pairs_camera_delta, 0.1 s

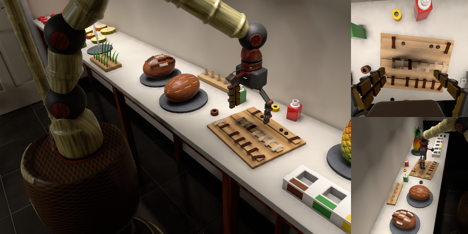R 256 -9 1010, 11 82 56, 56 41 -72, 132. Base. Camera 1510, -11 -83 -55

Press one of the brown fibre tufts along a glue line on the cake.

position x=-4 y=-1 z=+1 rotation rx=+0.0 ry=+0.2 rz=+0.2 grip=+1 | base forward=+0 left=+0 turn_left=+0.0
